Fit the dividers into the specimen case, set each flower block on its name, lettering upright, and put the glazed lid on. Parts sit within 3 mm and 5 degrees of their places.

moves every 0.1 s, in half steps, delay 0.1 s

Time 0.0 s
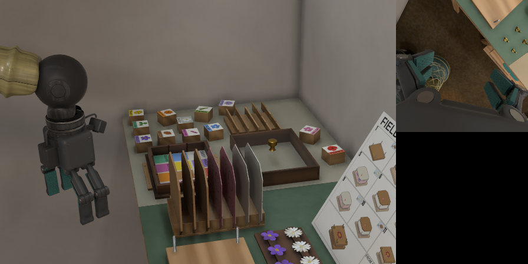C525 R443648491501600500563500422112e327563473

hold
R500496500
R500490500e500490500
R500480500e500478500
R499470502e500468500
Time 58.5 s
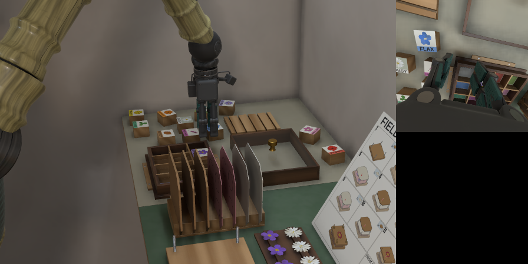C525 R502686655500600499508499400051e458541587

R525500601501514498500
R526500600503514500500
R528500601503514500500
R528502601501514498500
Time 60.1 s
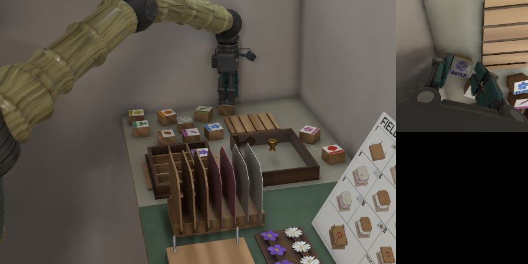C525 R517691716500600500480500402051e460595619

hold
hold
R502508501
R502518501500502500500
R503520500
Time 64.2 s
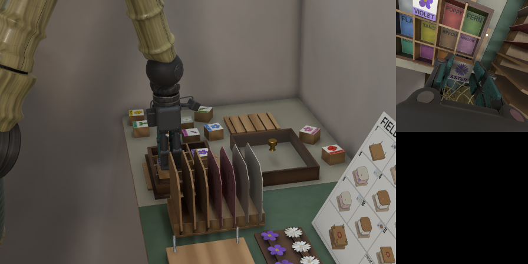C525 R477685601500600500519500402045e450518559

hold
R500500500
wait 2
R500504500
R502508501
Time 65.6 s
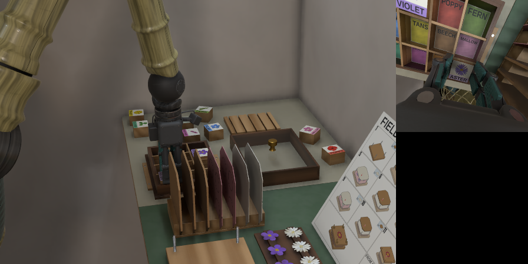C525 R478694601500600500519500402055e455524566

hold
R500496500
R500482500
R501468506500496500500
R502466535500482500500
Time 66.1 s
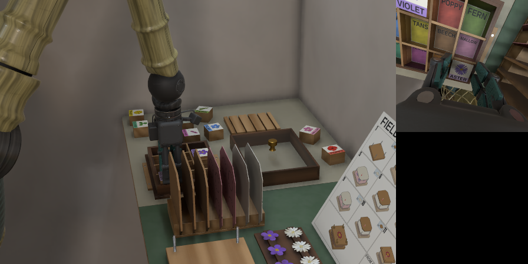C525 R478691601500600500519500402051e453521564

R505474566500466500500
R507486592500454500500
R508496603500448500500
R508500606500446500500
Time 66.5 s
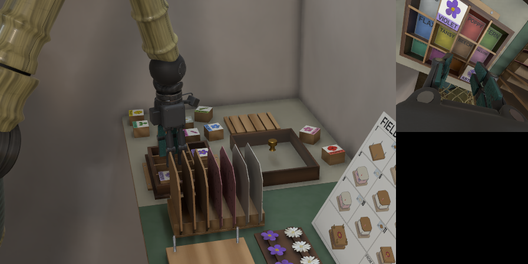C525 R479686616500600500545500411051e455524567

R508500603500446500500
R508500603502446501500e542540522
R508500606502446501500e545546521
R510500604503446500500e541548526
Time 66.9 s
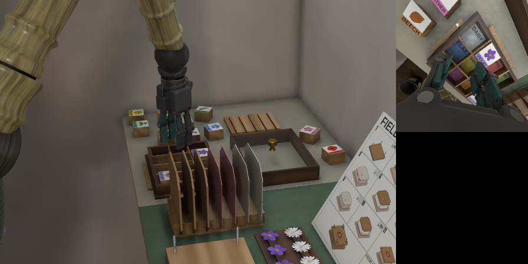C525 R480686639500600499577500436051e463533573

R507500604503446500500
R507500604502446501500
R507500604502446501500
R510502604503446500500
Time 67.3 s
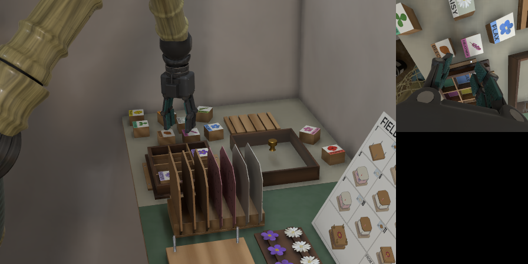C525 R482686662500600499596500473051e471545580

R509502601503446500500
R506506590501452498500
R504512573501462498500
R501522545503476500500
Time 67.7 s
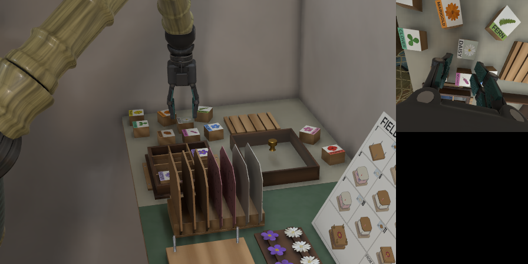C525 R483687683500600499599500511051e474558589

R501526521503490500500
R501520506
R500510500500500500500
R498504499
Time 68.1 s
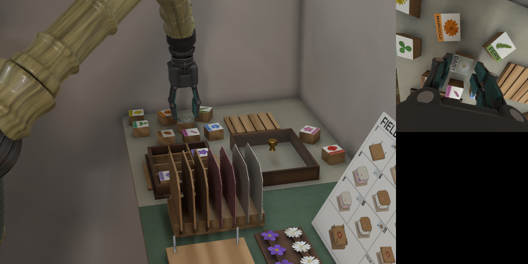C525 R484691688500600500598500518051e475562592

hold
hold
hold
R498508499500498500500
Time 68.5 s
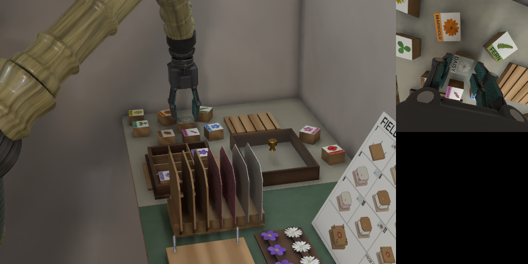C525 R484692688500600500598500518051e475562592

R497518500
R499518502
R500512500e507510501
hold
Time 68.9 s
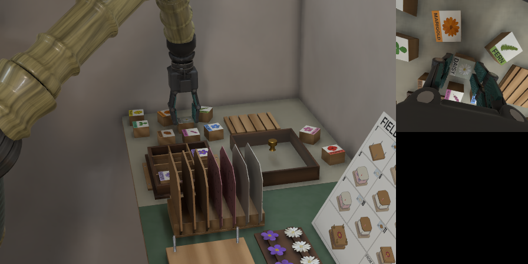C525 R484695688500600500598500519051e476565593

hold
hold
R499500502500500500487
hold
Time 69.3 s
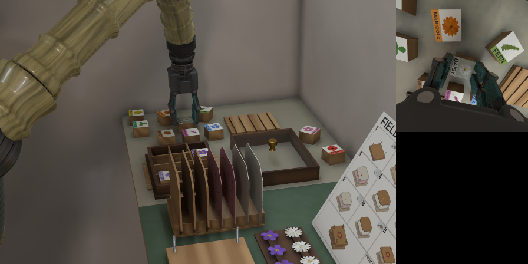C525 R483695688500600500598500519045e476565592

hold
hold
R500490500500500500490
R500474497
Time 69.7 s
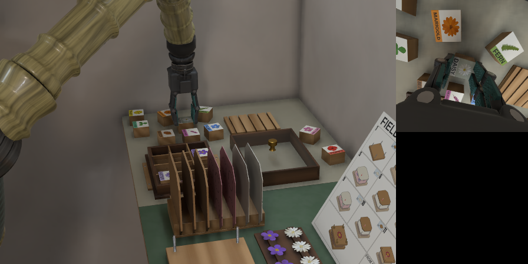C525 R484695688500600500598500519045e476564592

R503454487
R506436471
R511440446
R515460422
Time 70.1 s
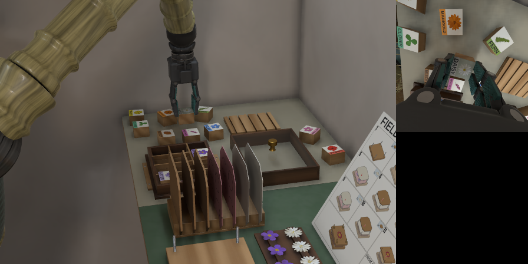C525 R485683681500600500598500519045e476555584

R521480406e524456427
R522492399e527462424
R522498396
R522500399
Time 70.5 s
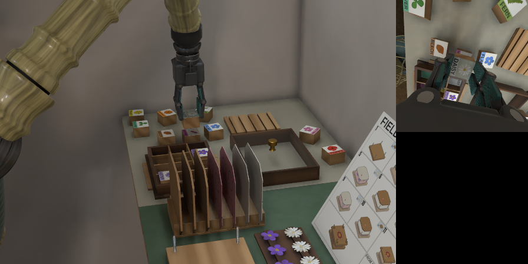C525 R490681660500600500598500519045e481546568

R519502412
R515508432
R510514454
R505516478
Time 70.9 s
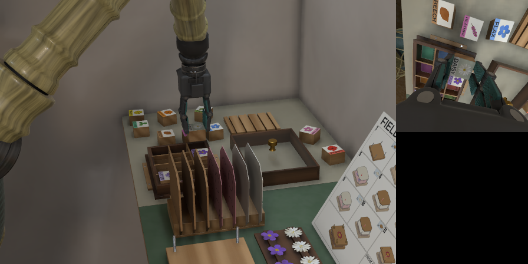C525 R493683644500600500598500519045e484542558

R501514493
R500510500
R500504500
hold
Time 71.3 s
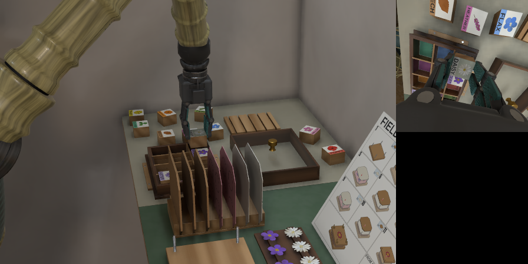C525 R494685643500600500598500519045e484543559

hold
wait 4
R499500502
hold
hold
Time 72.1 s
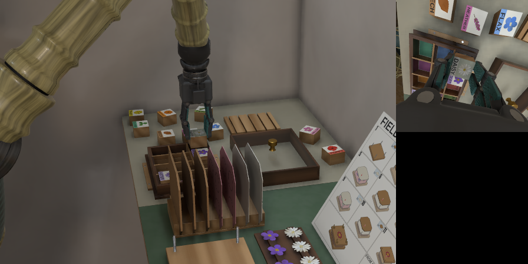C525 R494685643500600500598500519045e484543559

hold
R498502499500502500500
R497508500
R497514500
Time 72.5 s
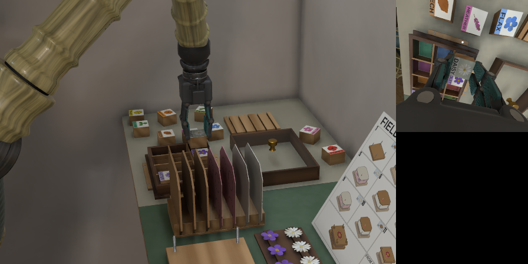C525 R493686643500600500598500518045e484543560

R498516499
R498522499
R500530500e507516514
R499528502e507516514
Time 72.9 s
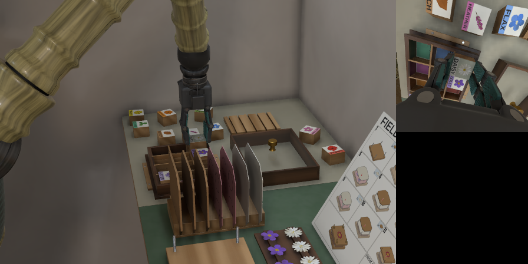C525 R493691643500600499598500518045e485545562

R500518500501500498510e504510508
R500508500501500498506
hold
hold
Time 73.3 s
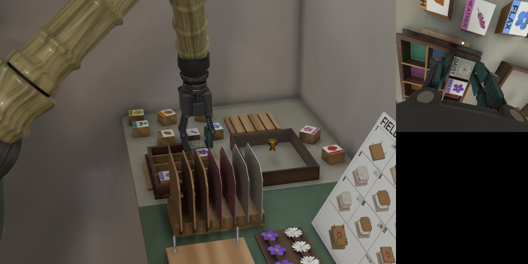C525 R493693643500600500598500518051e485547563

R499496502
R498482506
R496470517
R490474549
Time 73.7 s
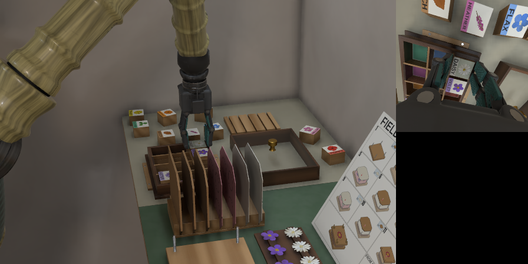C525 R493690645500600500598500518051e485545563

R483484580500498500500
R481496588
R482502581500496500500
R487510557
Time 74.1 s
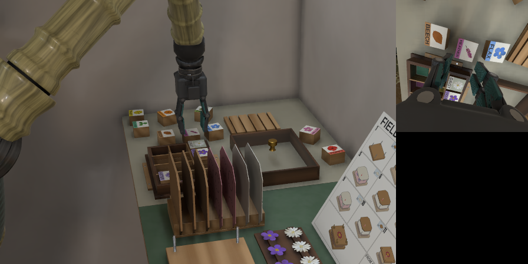C525 R489688662500600499598500520051e481550574

R493518530
R498518512
R500512503
R500504500
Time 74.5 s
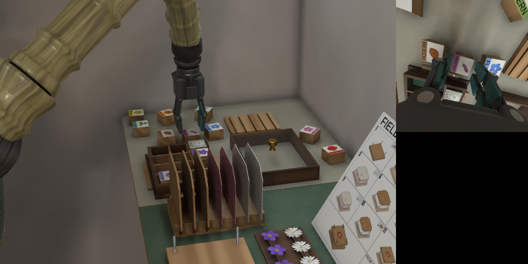C525 R488692666500600500598500520051e481553578

hold
hold
hold
R500508500
R501516498
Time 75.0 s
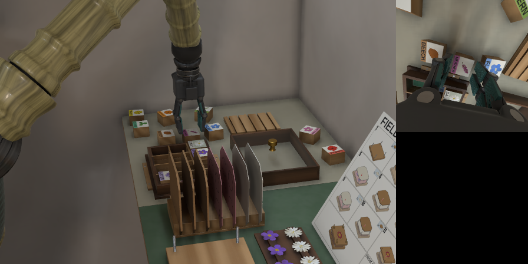C525 R488693666500600500598500520051e481554578

R500516500
R500510500e508510499
R500506500e510508498
Re503504500
